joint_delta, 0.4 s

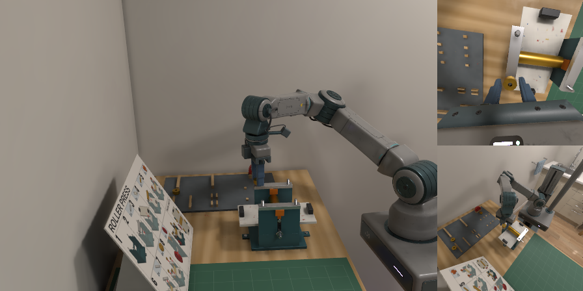R joints 65 66 104 99 117 -99 -146, 523 -100 162, -1 0 -100, -10 99 0, 35. Torso joints 400. Base. Camera 790 1139 753, -11 -93 -35, -99 14 -4

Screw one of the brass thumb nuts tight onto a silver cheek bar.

R499503502501497498477500 B500500500
